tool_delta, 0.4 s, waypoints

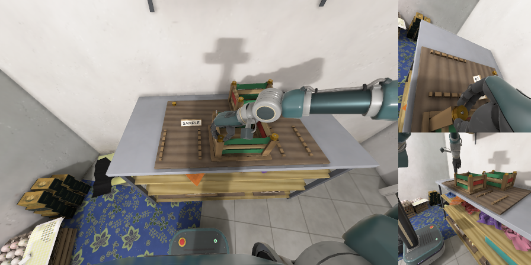R 80 426 324, -2 100 1, -86 -2 51, 19, tips 16 31 124, 24 64 125, 7 64 125, -10 42 56, -22 42 51. Base. Camera 1391, -2 77 63, 100 2 0

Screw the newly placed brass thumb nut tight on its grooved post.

R499500499500498555484t503520493i498490496m500489495r500500500l501499500 B500500500
